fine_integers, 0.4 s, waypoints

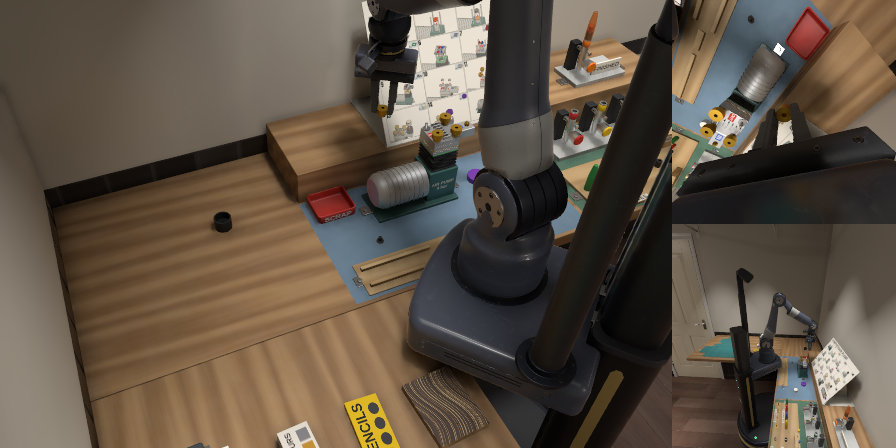R 379 -208 216, 1 0 -100, 96 27 1, 20. Base. Camera -31 794 964, 32 -63 -71, -89 -46 1
37946,-20800,21560,18975,24925,113,2036,0,0,0

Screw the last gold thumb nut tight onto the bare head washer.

30455,-24908,22267,16283,26798,37,20,-3,12,1
